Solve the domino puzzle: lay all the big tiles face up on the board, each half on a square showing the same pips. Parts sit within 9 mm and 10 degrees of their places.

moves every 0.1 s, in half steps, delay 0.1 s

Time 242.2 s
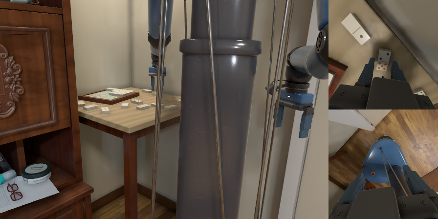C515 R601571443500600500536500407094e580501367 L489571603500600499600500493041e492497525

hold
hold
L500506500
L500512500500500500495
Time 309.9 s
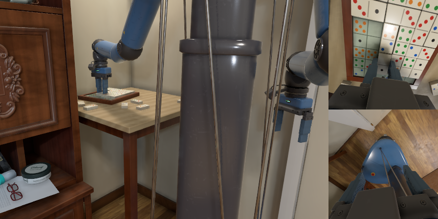C515 R601575443500600500536500407094e580504367 L418569571501600500589500454028e464509505

hold
hold
hold
L500498500
L500490500
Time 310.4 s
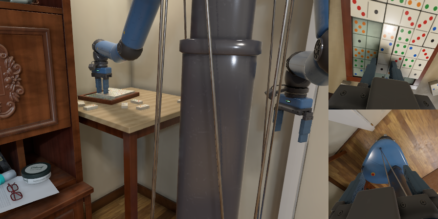C515 R601575443500600500536500407094e580504367 L419569571501600500589500454034e464509505

L500480498500498500500
L495484486500490500500
L486490471500480500507
L479494451500466500500
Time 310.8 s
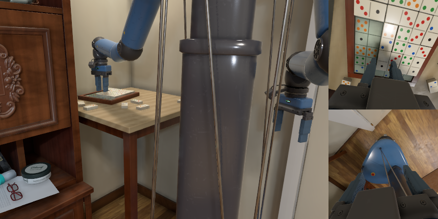C515 R601575443500600500536500407094e580504367 L418566570500600500590500457034e464510505

L470496434500454500500
L464500418500444500500
L460500410500438500500
L460504408498438500500
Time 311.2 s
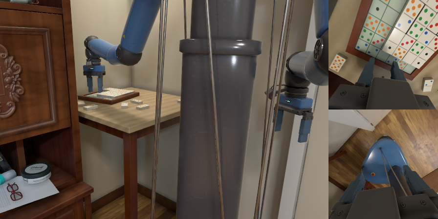C515 R601575443500600500536500407094e580504367 L412565556500600501599500489041e464514496

L462508414498442500500
L469514432500452500500
L479518451500464500500
L488520473498480500500
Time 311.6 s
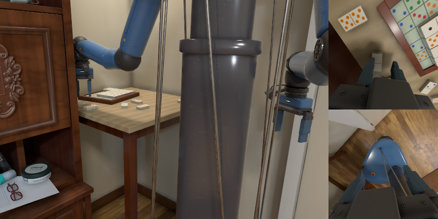C515 R601575443500600500536500407094e580504367 L404567538500600501595499533041e464518486

L495518490
L500512498
L500508500500500500500
hold
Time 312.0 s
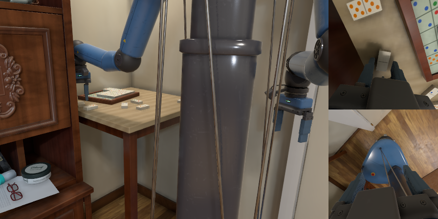C515 R601575443500600500536500407094e580504367 L402571534500600500591500541041e464519485

hold
hold
L500506500
L500512500500500500495
L500510500
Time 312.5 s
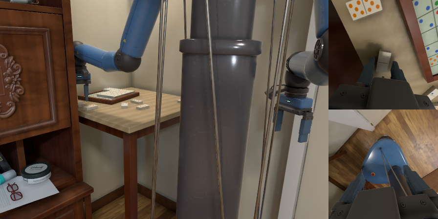C515 R601575443500600500536500407094e580504367 L402572534500600500591500541041e464519485

L500506500500500500483
hold
hold
hold
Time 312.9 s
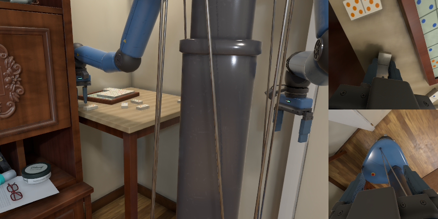C515 R601575443500600500536500407094e580504367 L402574534500600500591500541028e464519485

L500498500
L500486500500500500494
L500470502
L505458516500506500500
L510452531500516500500
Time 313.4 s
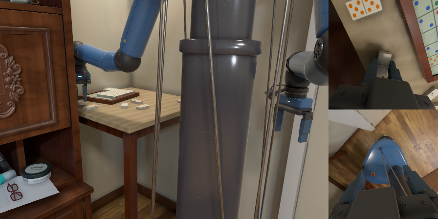C515 R601575443500600500536500407094e580504367 L402571534500600500591500541028e464519485

L516460553500526500500
L521474573500536500500
L526488590500544500500
L531496602500548500500
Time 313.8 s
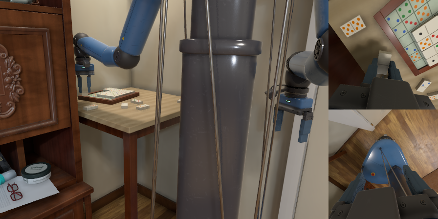C515 R601575443500600500536500407094e580504367 L405562546500600500597500523028e462516491

L531498606500552500500
L531500604502552500500
L529502600502548500500
L528504594502546500500
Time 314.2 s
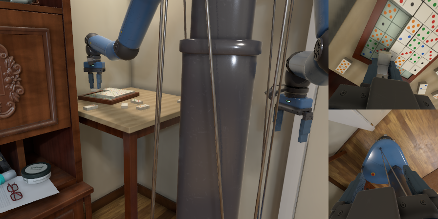C515 R601575443500600500536500407094e580504367 L412562569500600499599500484028e460508506

L523506577502538500500
L516508555502526500500
L508506532502514500500
L503504512500506500500
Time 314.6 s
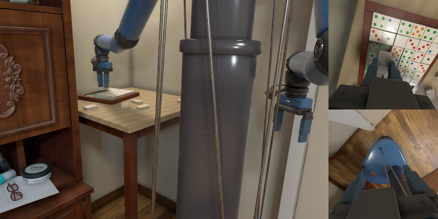C515 R601575443500600500536500407094e580504367 L417564586500600500590499457028e459497518

hold
hold
hold
hold
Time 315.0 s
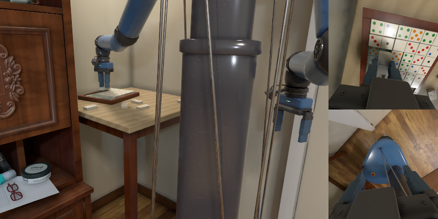C515 R601575443500600500536500407094e580504367 L418564587500600500589499454028e459496520

L500504500
L500510500
L500514500
L500516500
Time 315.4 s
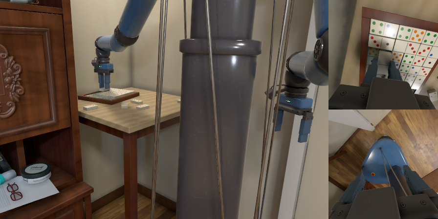C515 R601575443500600500536500407094e580504367 L418566587500600500589499454028e458495520

L500514500502500502500
L502510502
L506506502
L506500502500500500510
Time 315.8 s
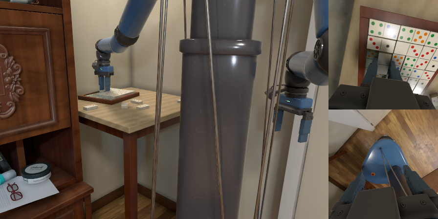C515 R601575443500600500536500407094e580504367 L418569588500600500589500454028e459496520

L502500500500500500506
hold
hold
L500496500
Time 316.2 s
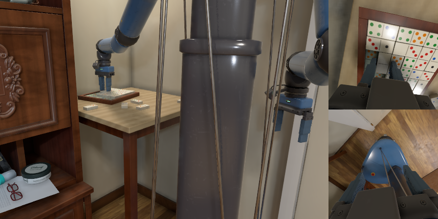C515 R601575443500600500536500407094e580504367 L418569588500600501589501454034e459496520

L500488500
L504482498
L511484487500502500500
L522490474500504500507
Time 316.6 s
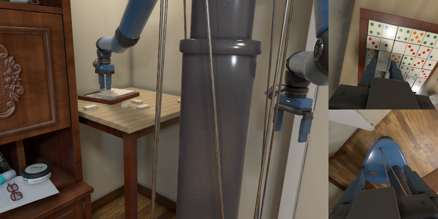C515 R601575443500600500536500407094e580504367 L419566587500600501589501454034e460497519

L539496455500506500500
L554498438500506500500
L567500425498508498500
L575500417498510498500
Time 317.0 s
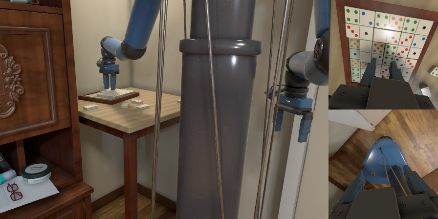C515 R601575443500600500536500407094e580504367 L429565576500600501587501450038e467509509

L578500415500510500500
L580500412500510500500
L580502412498510498500
L578502415498508498500
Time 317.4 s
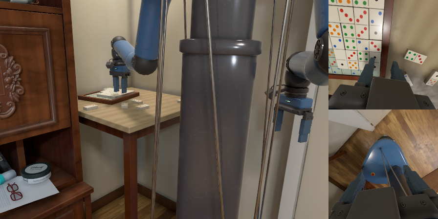C515 R601575443500600500536500407094e580504367 L446565557500600501583501444041e480521489

L576500415500508500500
L578502413500510500500
L577504417498510498500
L569508423498508498500
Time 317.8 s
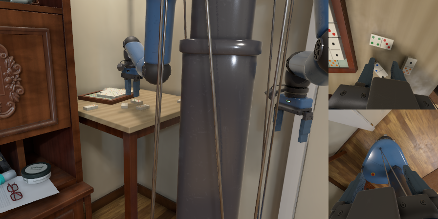C515 R601575443500600500536500407094e580504367 L463565538499600501579501438041e491527469

L556516438500506500500
L541520455500506500500
L522520474
L507520489
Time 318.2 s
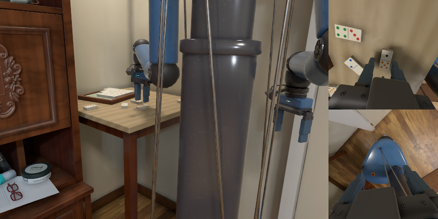C515 R601575443500600500536500407094e580504367 L474569526499600501576501435041e497527452

L502514498
L500508500
hold
hold
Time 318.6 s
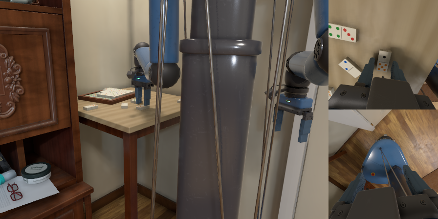C515 R601575443500600500536500407094e580504367 L475571525500600500576500435041e498526450

hold
L500506502
L502512502500500500495
L502510502
L500506500500500500483
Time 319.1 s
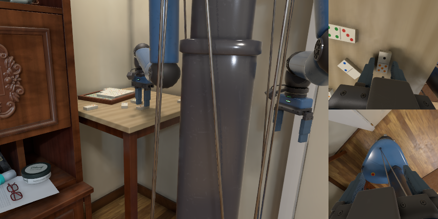C515 R601575443500600500536500407094e580504367 L475573526500600500576500435041e498526450

hold
hold
hold
L500500500500500498494
L500488500
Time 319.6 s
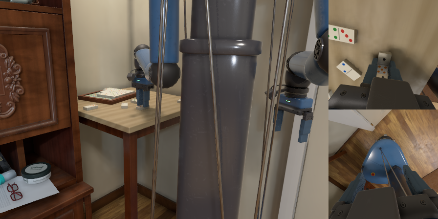C515 R601575443500600500536500407094e580504367 L475574526500600500576500435028e498526450

L498472502500498500500
L491458509500486500500
L481452519498470500500
L466460534498448500500
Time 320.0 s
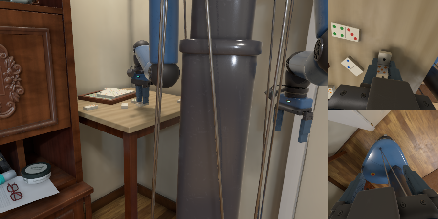C515 R601575443500600500536500407094e580504367 L474568526500600501579500438028e497527452

L451472549500428500500
L442484560500414500500
L436492566500402500500
L432494569500398500500
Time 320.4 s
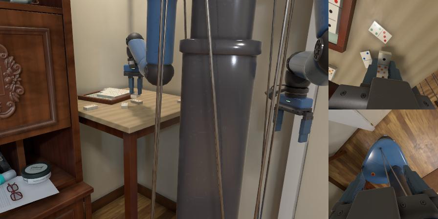C515 R601575443500600500536500407094e580504367 L464561537500600500599500485028e492527466

L432492569500398502500
L432490569500396502500
L432490569500396502500
L432488569502396500500
